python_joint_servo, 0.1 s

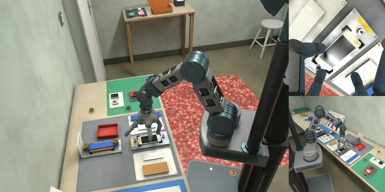R joints -81 87 22 115 0 43 59, 438 124 73, 0 0 -100, 41 -91 0, 85, tips 0 -43 157, 119 0 143, 0 60 163, -49 0 165. Torso joints 579. Base. Camera 147 935 1004, 27 -74 -62, -96 -28 -8
arm.servo_j([-1.406, 1.521, 0.380, 2.013, -0.003, 0.744, 1.031])
arm.gripper.move(0.085)
arm.move_thumb(0.000, -0.043, 0.157)
arm.move_index(0.119, 0.000, 0.143)
arm.move_middle(0.000, 0.060, 0.163)
arm.move_ring(-0.049, 0.000, 0.165)
torso.move(0.579)
base.move(0.000, 0.000, 0.000)

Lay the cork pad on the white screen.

arm.servo_j([-1.412, 1.524, 0.375, 2.021, -0.009, 0.737, 1.033])
arm.gripper.move(0.080)
arm.move_index(0.118, 0.000, 0.143)
arm.move_middle(0.000, 0.056, 0.162)
arm.move_ring(-0.035, 0.000, 0.163)
